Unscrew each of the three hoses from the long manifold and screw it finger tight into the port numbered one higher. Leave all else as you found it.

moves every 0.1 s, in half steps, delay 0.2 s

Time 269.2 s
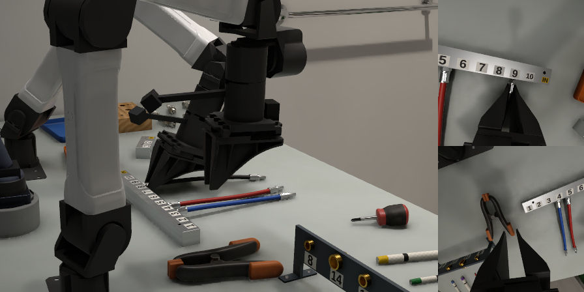C518 R498595496497600500463499593021 L469618559459591491448486584012

L503488497454500474500
L503490497417500453500
L504490498393498437500
L506490498386498433500
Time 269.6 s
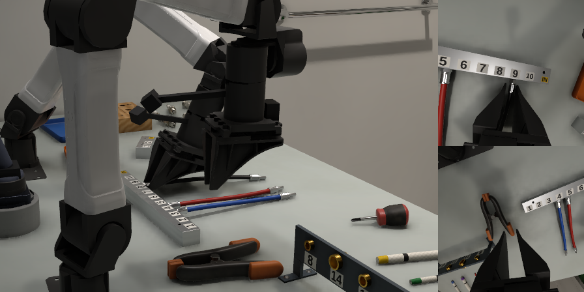C518 R498595496497600500463499593021 L469618558463592483449495586019

L503492497412498447500
L498494496441500464487
hold
hold
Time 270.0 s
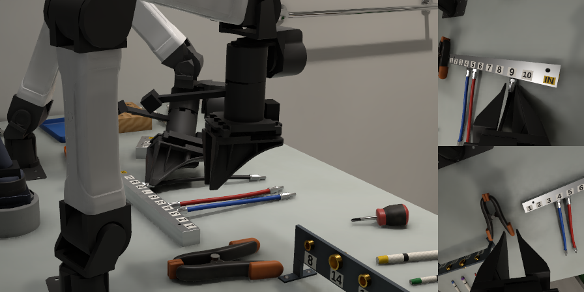C518 R498595496497600500463499593021 L470617558493573432457559569019

L498492501496500495500
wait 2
L497500499504500500500
L498508501518500507500
L500510504551500528500
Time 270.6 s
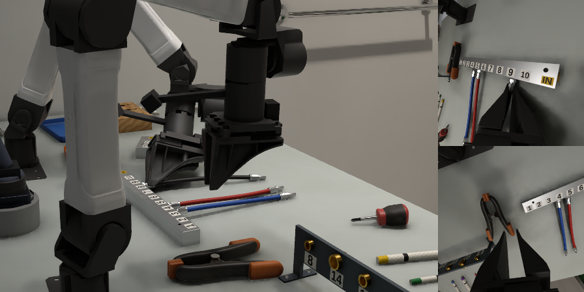C518 R498595496497600500463499593021 L470617558496569427460565564010

L499512507588502547500
L497510508613502560500
L496506511616502561500
L498504510592502547500
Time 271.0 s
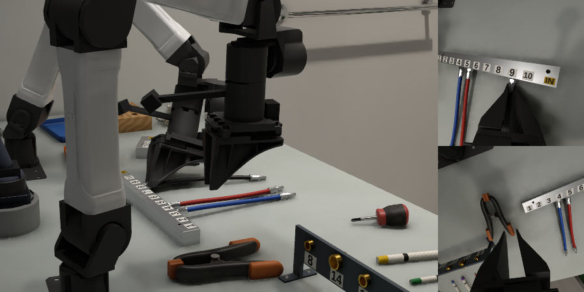C518 R498595496497600500463499593021 L469618558482586452451535580010

L499500509558502529510
L499492503522502510509
L498486501494502496500
L501488497454502474500
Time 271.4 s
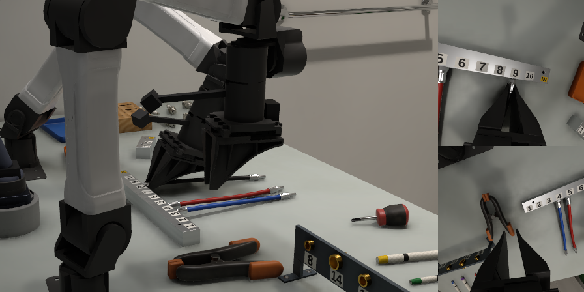C518 R498595496497600500463499593021 L469618559458591495449481584020

L503488497417500453500
L504488498393498437500
L505490496388498433500
L500494496412500447500
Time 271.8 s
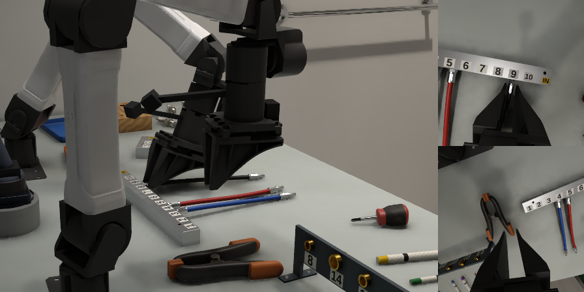C518 R498595496497600500463499593021 L469617559471590468448514585019

L498496494445500467487
L497502499479498487500
L500508500508500503500
L500510504547500523500
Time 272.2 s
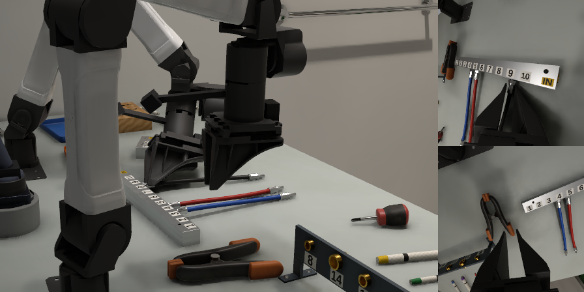C518 R498595496497600500463499593021 L469617558494570429459563566011

L501510506587502545500
L499510507613502560500
L499506509616502563500
L499504509592502547500
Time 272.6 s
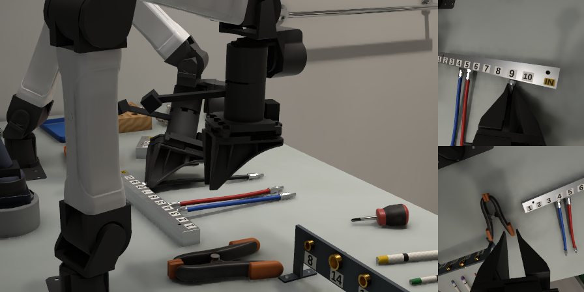C518 R498595496497600500463499593021 L469618558481585451451535580010

L501502508558502527510
L501492502523502508509
L502484499493502494500
L504486498454500474500
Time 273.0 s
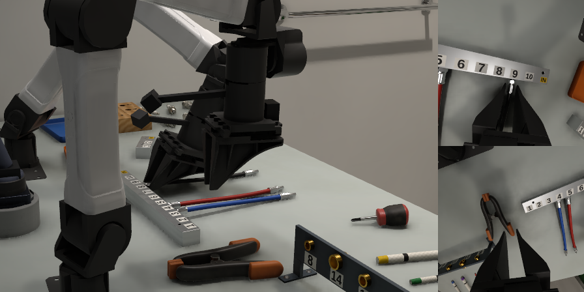C518 R498595496497600500463499593021 L469618559458591495449481584020

L504488498417500453500
L502488499393498437500
L505492496386498433500
L502494495412498447500
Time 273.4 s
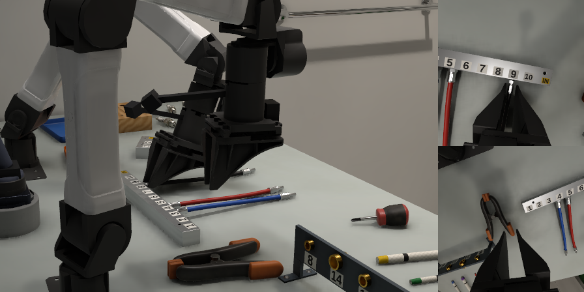C518 R498595496497600500463499593021 L469617559471591469449513585019

L498496496444500465487
L498502501479500487500
L497508503508500503500
L498512505546500526500
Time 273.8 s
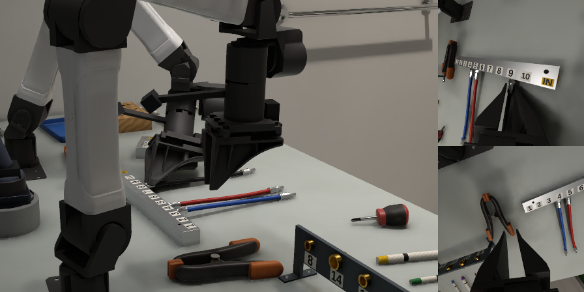C518 R498595496497600500463499593021 L469617558495571429459563566011

L499512507585502546500
L498512510611502561500
L498508510616502561500
L498506510592502547500
